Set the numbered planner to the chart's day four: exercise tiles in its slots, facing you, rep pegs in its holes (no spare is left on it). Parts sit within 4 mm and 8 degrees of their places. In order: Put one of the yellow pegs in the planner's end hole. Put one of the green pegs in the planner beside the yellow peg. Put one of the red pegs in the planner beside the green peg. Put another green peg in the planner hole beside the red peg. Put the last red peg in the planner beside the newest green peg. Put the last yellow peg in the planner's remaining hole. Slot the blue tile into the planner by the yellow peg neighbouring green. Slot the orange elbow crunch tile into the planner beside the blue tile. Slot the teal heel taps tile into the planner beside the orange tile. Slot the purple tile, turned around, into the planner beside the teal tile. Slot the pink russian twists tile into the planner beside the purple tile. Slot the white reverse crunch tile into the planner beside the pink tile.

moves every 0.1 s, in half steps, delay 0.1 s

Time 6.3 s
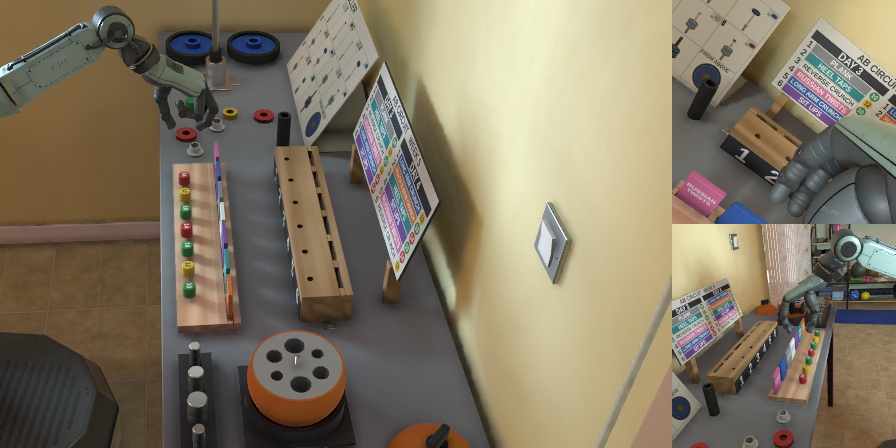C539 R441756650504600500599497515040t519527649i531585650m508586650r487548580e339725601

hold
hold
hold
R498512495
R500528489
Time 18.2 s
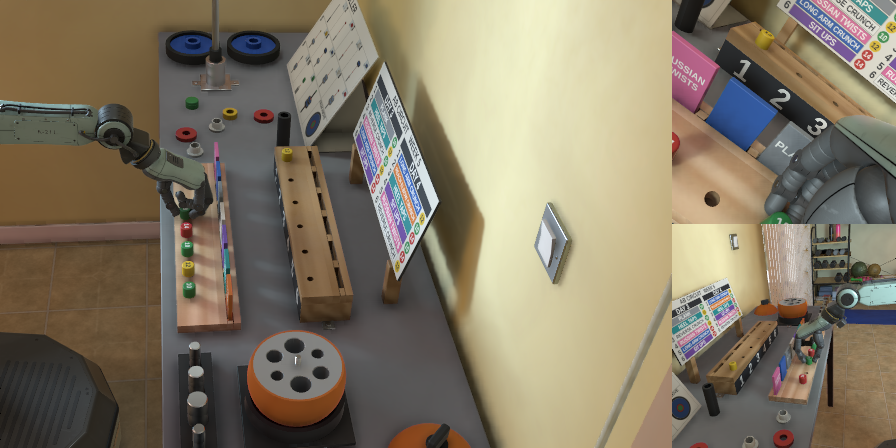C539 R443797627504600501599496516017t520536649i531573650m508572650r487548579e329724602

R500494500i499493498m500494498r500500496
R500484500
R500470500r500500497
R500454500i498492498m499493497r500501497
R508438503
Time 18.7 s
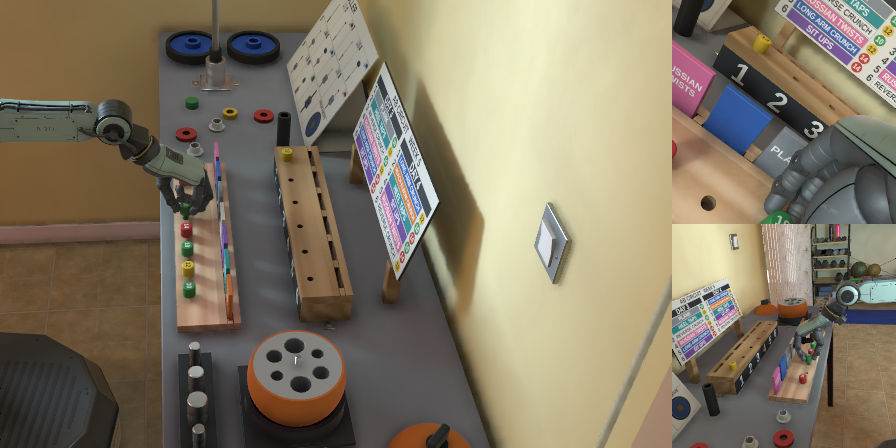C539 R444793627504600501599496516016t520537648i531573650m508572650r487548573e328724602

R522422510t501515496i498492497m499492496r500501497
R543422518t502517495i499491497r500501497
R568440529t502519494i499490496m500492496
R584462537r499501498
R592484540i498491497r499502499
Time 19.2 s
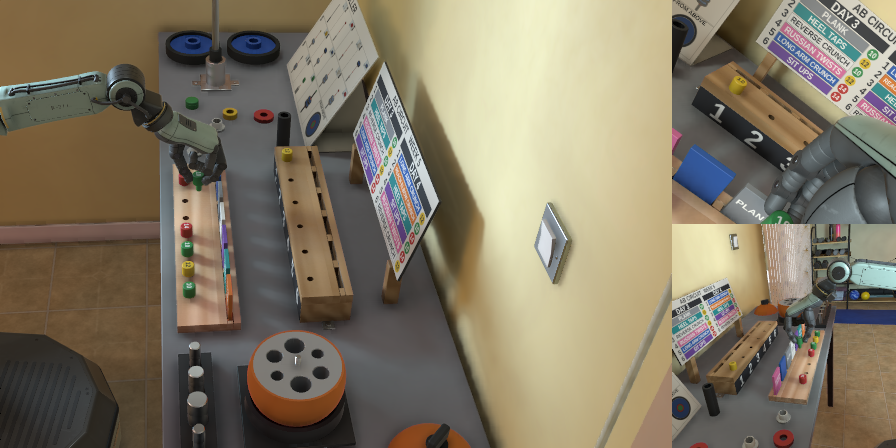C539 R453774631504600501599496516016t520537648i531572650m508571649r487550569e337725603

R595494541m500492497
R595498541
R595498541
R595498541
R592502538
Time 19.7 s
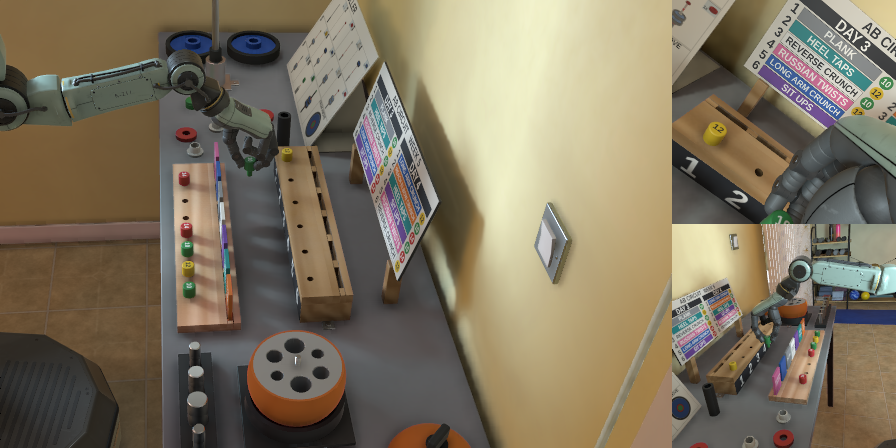C539 R479772642503600501599497516016t520538648i531573650m508572650r486552568e365723610

R581508534
R561512528
R536518517
R516518506
hold
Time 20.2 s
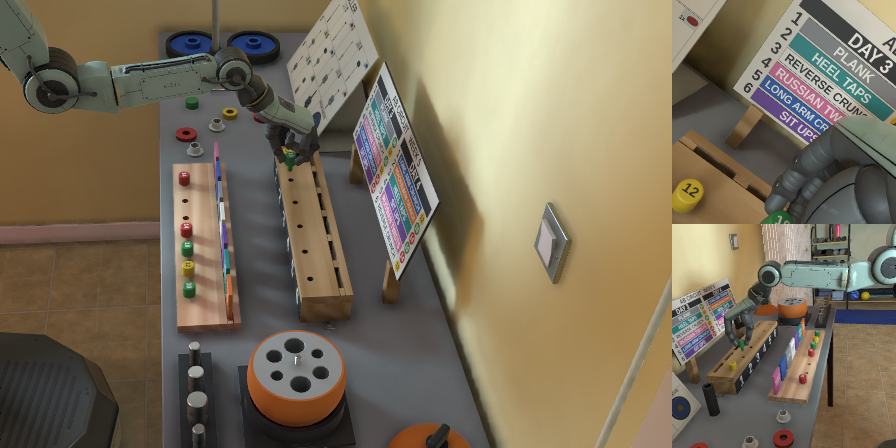C539 R498775651503600501599497516016t520538648i531573650m508572650r486552568e385716616

hold
hold
hold
R499508498502496499500
R498516496504494498500
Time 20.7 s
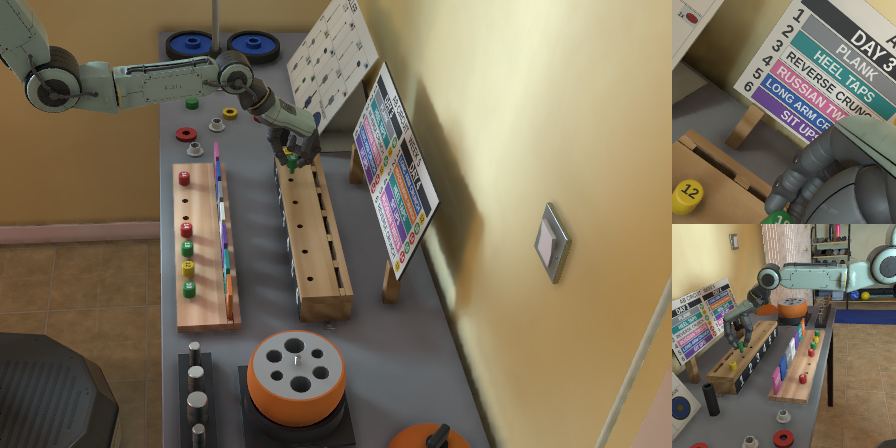C539 R499776651504600501599496516016t520538648i531573650m508572650r486552568e385716616

R498520496
R500520500
R501518502
R498516501
R500516500
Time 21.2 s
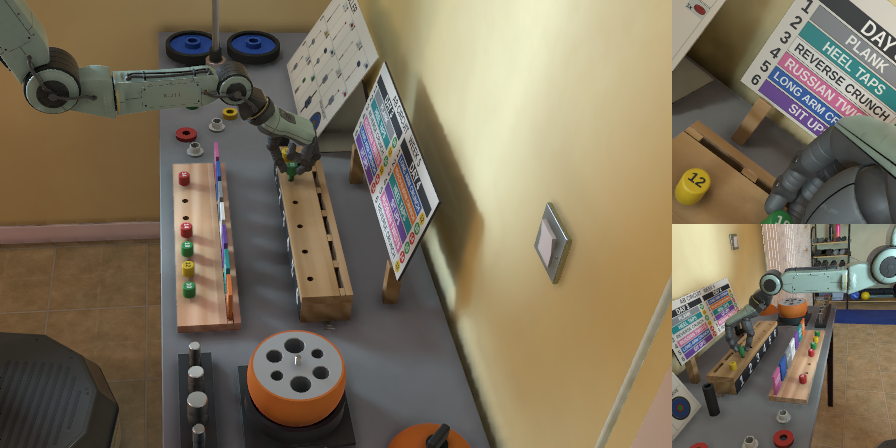C539 R499781650504600503598495518016t520538648i531573650m508572650r486552568e385717616

R500518500
R500516500
R500512500
R500506500
R500502500
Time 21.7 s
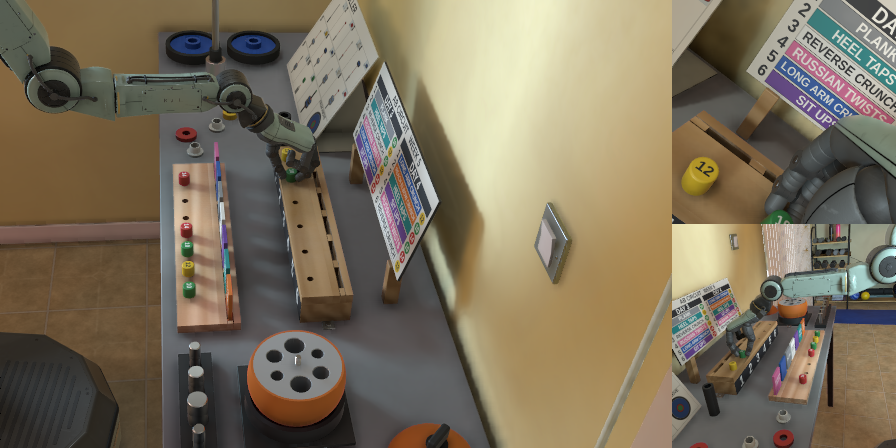C539 R499785650504600503598495518016t520538648i531573650m508572650r486552568e385716616

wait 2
Rt501509498i499495499m500496499
Rt499500500i500499500m500499500
Rt500499500i500501500m500501500
hold
Rt500500499i500501500m500501500
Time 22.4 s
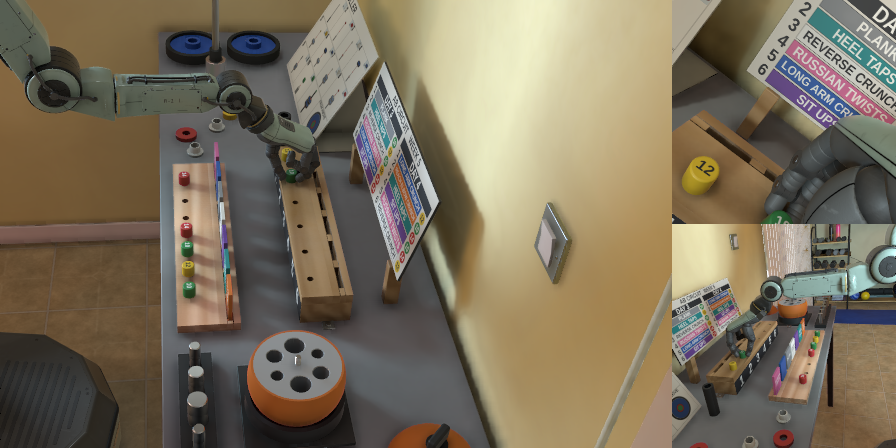C539 R499785650504600503598495518018t520536649i531574650m508572650r486552568e385716616

Rt500499500i500501500m500501500
Rt500495500i500506500m500506500r500500501
Rt500490500i500511499m500513499r500498505
Rt500491500i500511499m500513499r500499506
Rt500495500i500506500m500507500r500499506
Rr500499506
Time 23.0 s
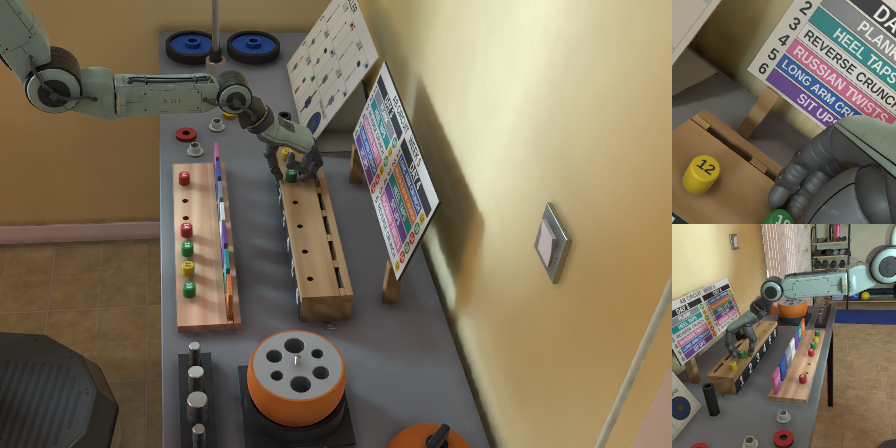C539 R499786650504600503598495518038t519527648i531584649m508584649r486551572e385716616

Rr501498505
Rr501498504
hold
R500494500
R500484500r500500501
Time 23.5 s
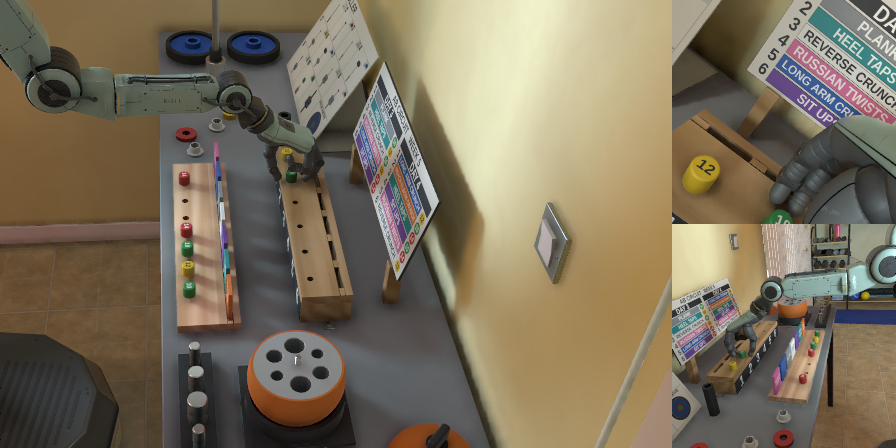C539 R499786650504600503598495518041t519526648i531586650m508586650r487548579e385716616

R496472500
R487458501
R467458504
R433472508499500503500
R410486510
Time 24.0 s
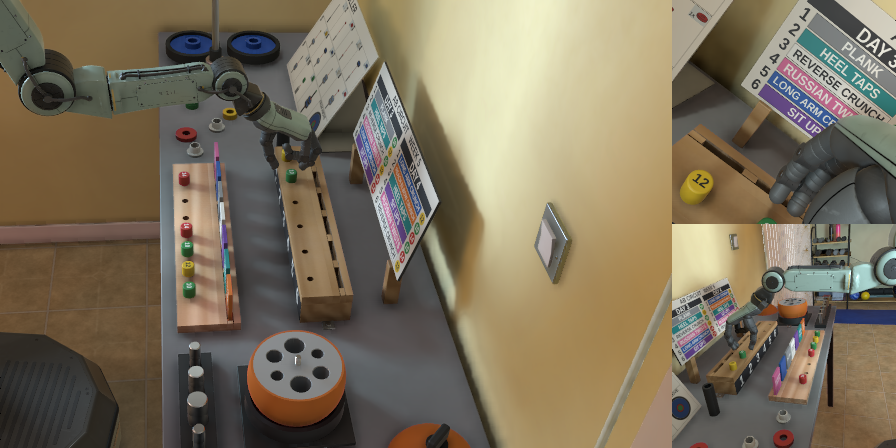C539 R495777651505600503598495518041t519526648i531586650m508586650r487548580e381718615

R401496509
R397502511498502501500
R397506511
R399506510
R399504510499502503500
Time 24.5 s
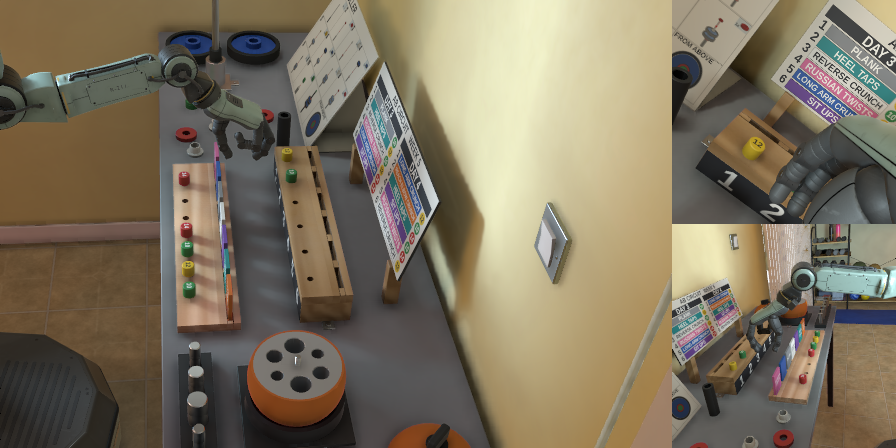C539 R468775654505600501598495517041t519526648i531586650m508586650r487548580e358724610

R401510509
R403522509
R420538507
R448556506
R473558503
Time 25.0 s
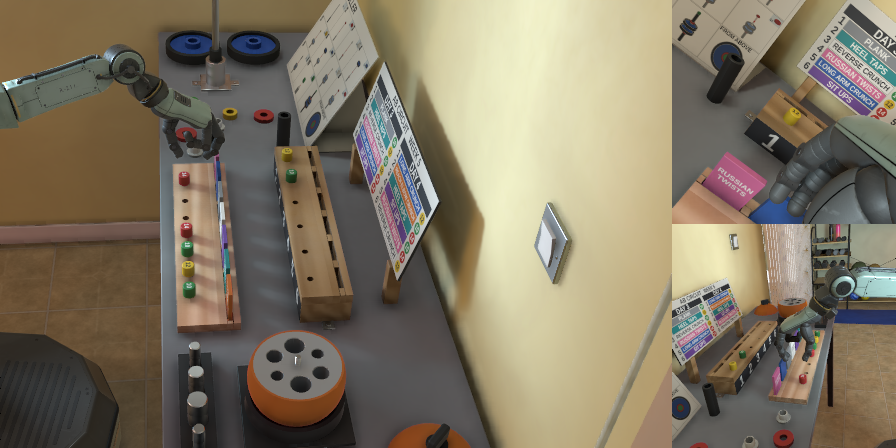C539 R442780656504600501599496516041t519526648i531586650m508586650r487548580e338725600

R490546502
R498528501500500500500
hold
hold
hold
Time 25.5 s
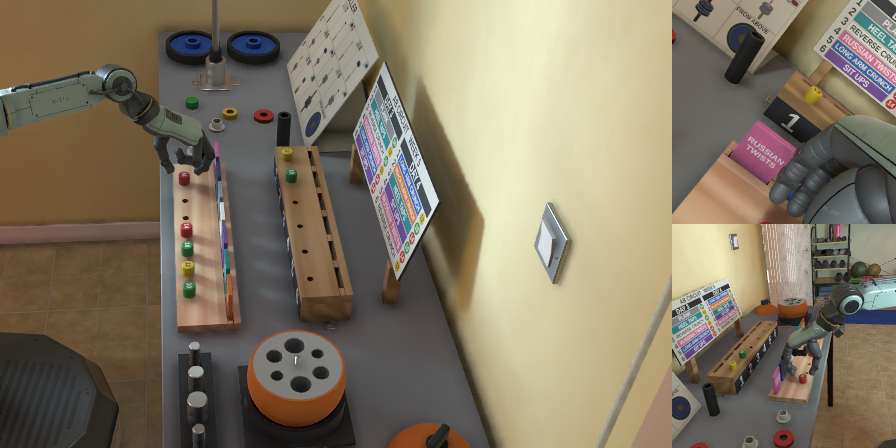C539 R439790656504600501599496516041t519526648i531586650m508586650r487548580e336725599

hold
R500510500t500502500i500496500m500497500
R500520500t500504500i500495500m500495500
R500524500i500495500m500495500
R500524500t500503500i500495500m500495500
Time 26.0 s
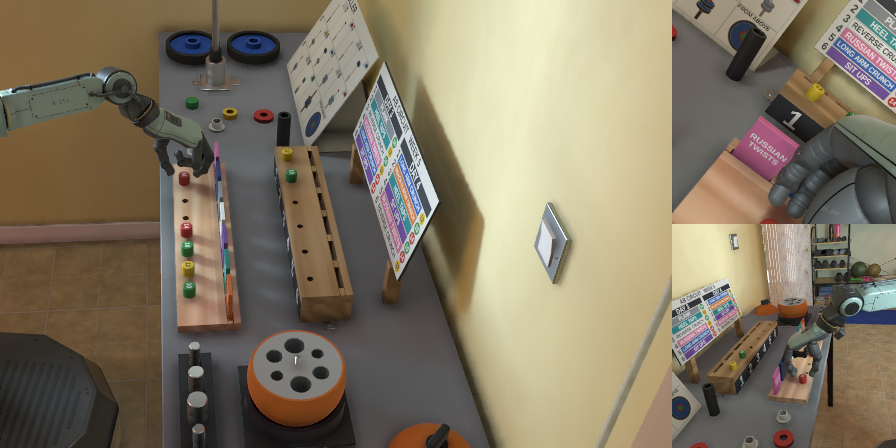C539 R439792656504600501599496516036t520528648i531583650m508584650r487548580e337725599

R500518500t500503500i500495500m500495500
R500510500i500495500m500495500
R500504500t500503500i500495500m500495500
Rt500503500i500495500m500495500
Rt500504500i500495500m500495500
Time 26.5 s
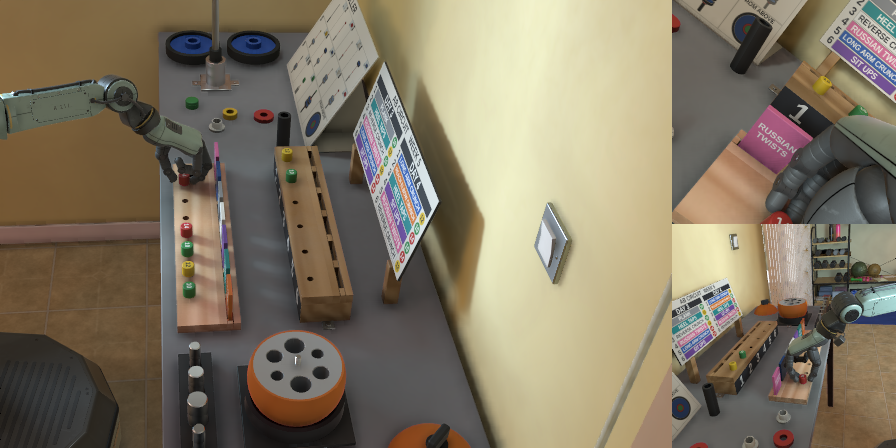C539 R439796656504600501599496516025t520532648i531575650m508576650r487548580e337725599

Rt500504500i500494500m500495500
Rt500499500i500497500m500495500
Rt500504499i499498499m500498499
Rt501512497i499495497m500496497r500500497
R498500501t502520495i498492497m499494496r500500496
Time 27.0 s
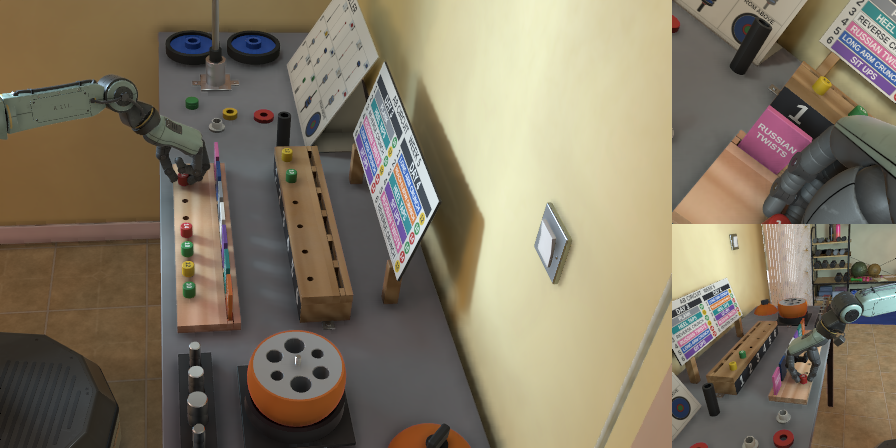C539 R439796656504600501599496516019t520533649i531570650m508570650r487548580e337725599

R498490501m499493496
R500478500t501519495i498491497m499492497r500500496
R500464500i498490497
R502450499r500500497
R511434495r500500497
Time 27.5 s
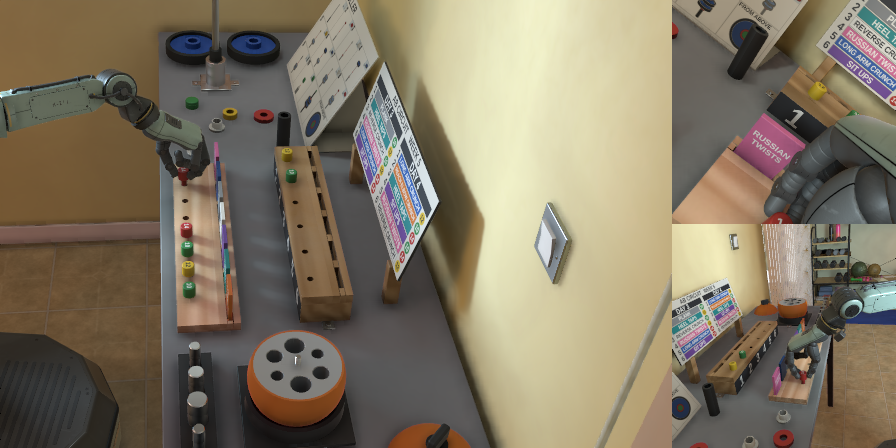C539 R439792656504600501599496516016t519536648i530571650m507571649r487548574e337725599

R526422489
R550428480r500501497
R571446472
R586470468
R591488463r499501498
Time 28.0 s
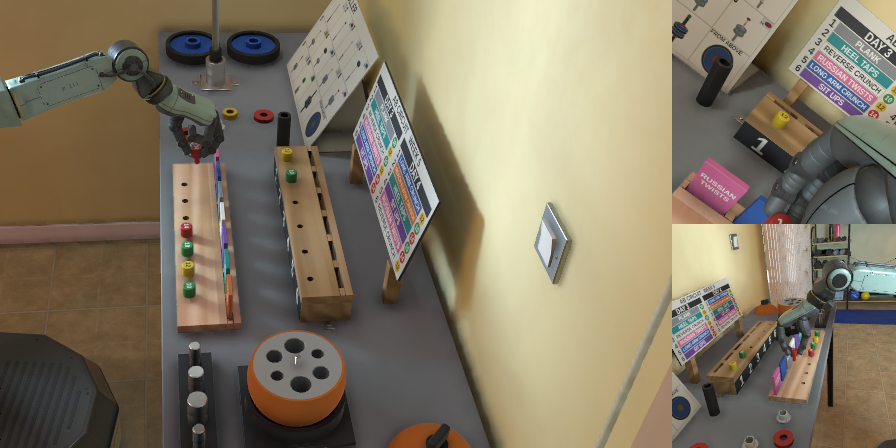C539 R449774652504600501599496516016t519536648i530571650m507571650r487549570e342725603

R593496463
R592498461
R592500461r500502499
R593500463
R593500463
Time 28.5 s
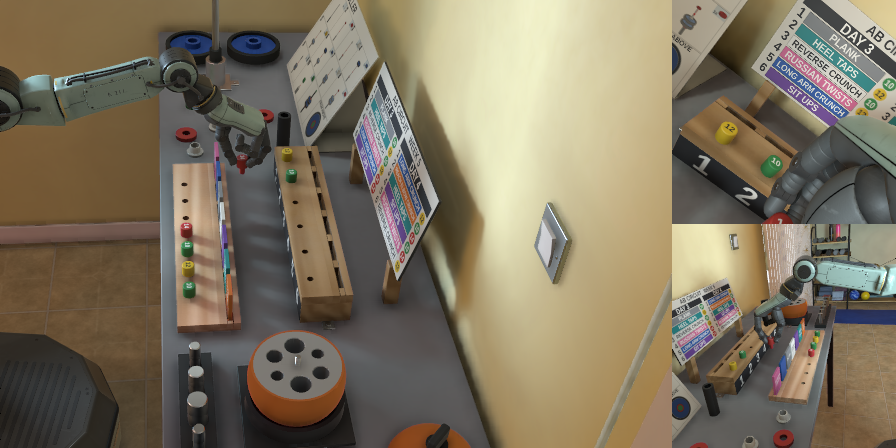C539 R475772642503600501599497516016t519536648i530571650m507571650r486551568e361724609

R591500463
R584504467
R570510471
R545516482
R523518492
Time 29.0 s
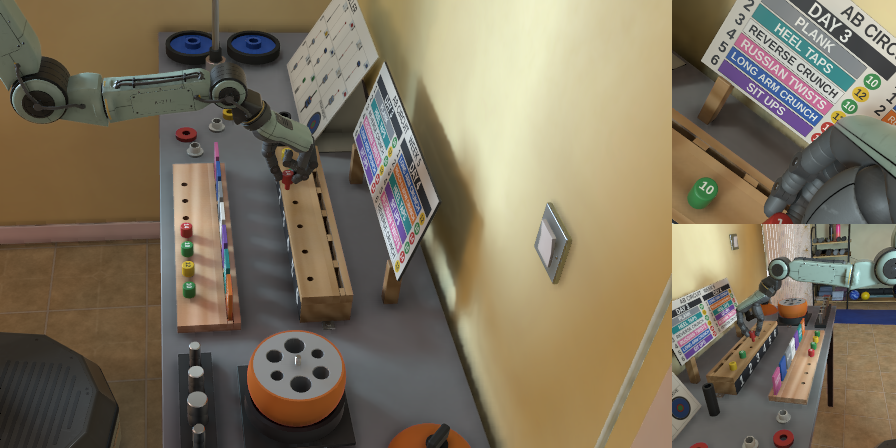C539 R499773632503600501599497516016t519536648i530571650m507571650r486552567e383718610

R508512499
R500504500
hold
hold
R501508502501502502500
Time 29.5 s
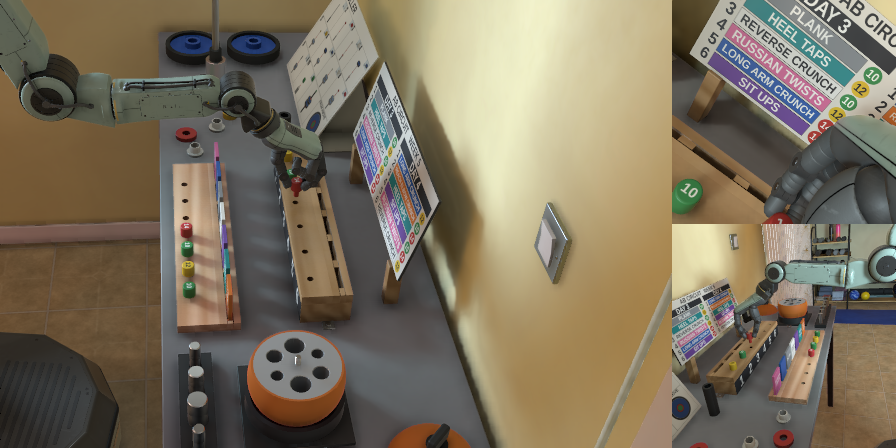C539 R502776631504600501599496516016t519536648i530571650m507571650r486552567e386717610

R501516502503504503500
R500518500
R500518500
R500516500
R498516501
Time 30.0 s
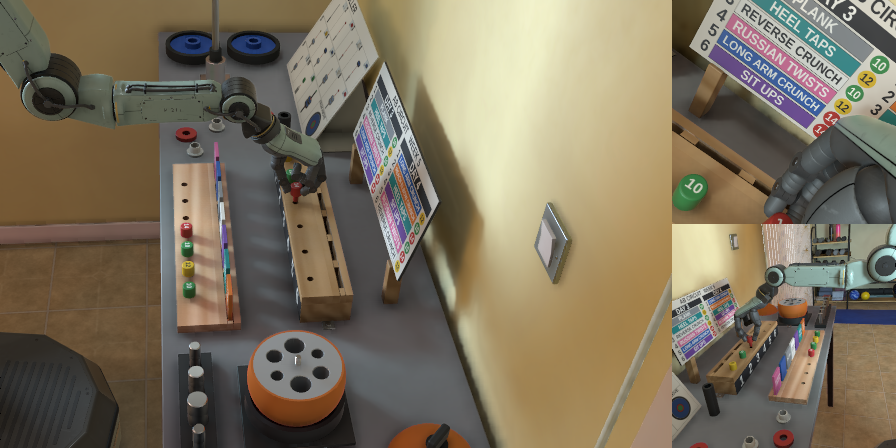C539 R502780631502600502599497514016t519536648i530571650m507571650r486552567e386716610

R500518500
R500520500
R500516500
R500512500
hold
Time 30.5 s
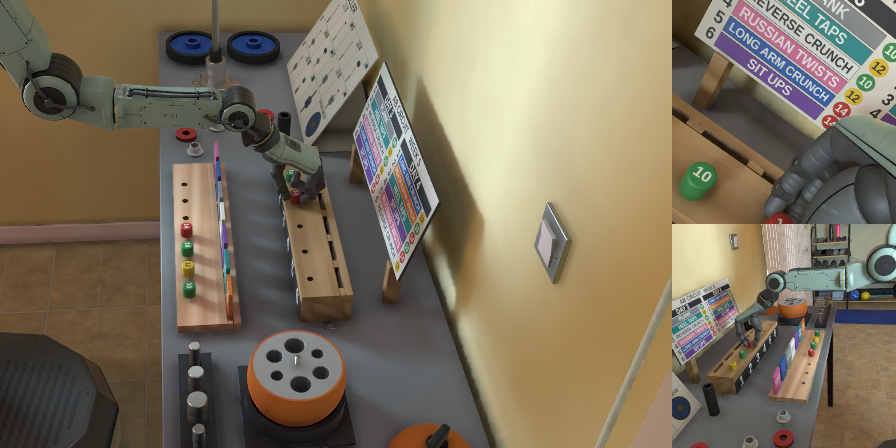C539 R502785631502600502599497514016t519536648i530571650m507571650r486552567e387716610

hold
Rt501513496i499492497m500494497
Rt500505499i500497499m500498499
Rt500499500i500501500m500501500
hold
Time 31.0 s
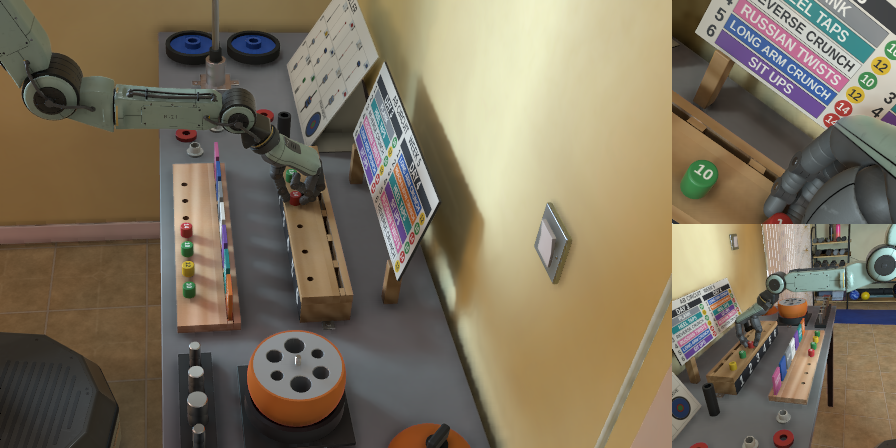C539 R502785631502600502599497514017t519535648i531571650m508571650r486552567e387716610

Rt500499500i499501500m500501500
Ri500501500m500501500
Rt500497500i500503500m500503500
Rt500493500i500509500m500510500r500498503
Rt500490500i500514499m500514500r500497507
Rt501493500i500511500m500510500r500497508
Rt501498500i500505500r500498508
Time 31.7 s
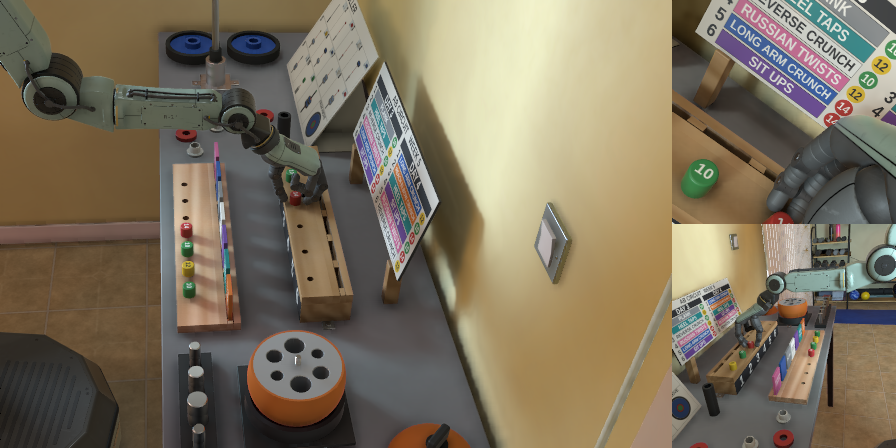C539 R502786631502600502599497514034t519528649i530580650m508581650r486550570e387716610

Rt500501500m501500500r500499506
Rt500502500
hold
R500498500
R500490500
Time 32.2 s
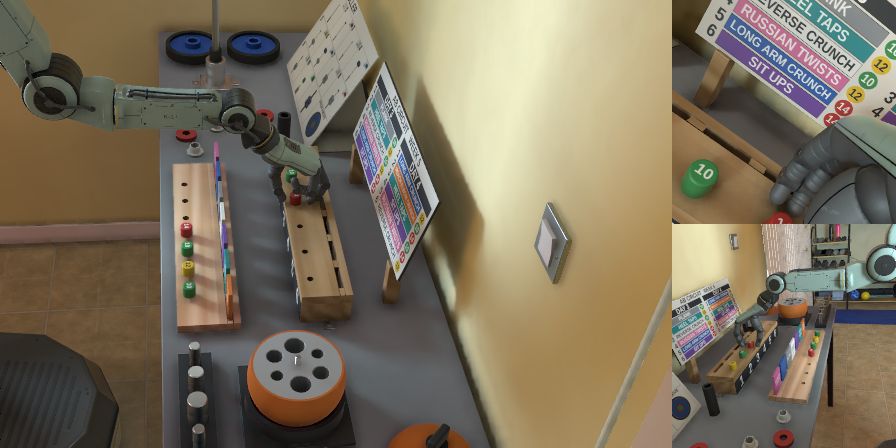C539 R502785631502600502599497514040t520526649i530586650m508585650r486548579e387716610

R497478499
R491464495
R481454487
R452464471
R427480454
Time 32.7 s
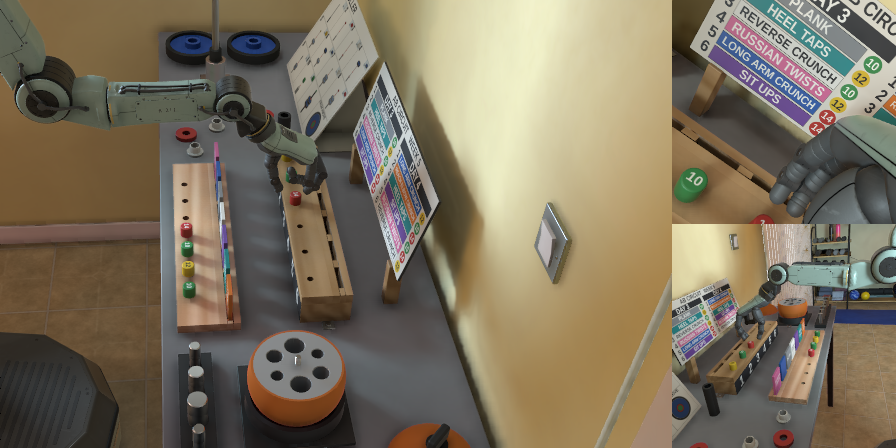C539 R499777629503600502599497514040t520527649i530586650m508585650r486548579e384718609

R414494446
R410502446498498501500
R409504444
R411504444498500501500
R411504444
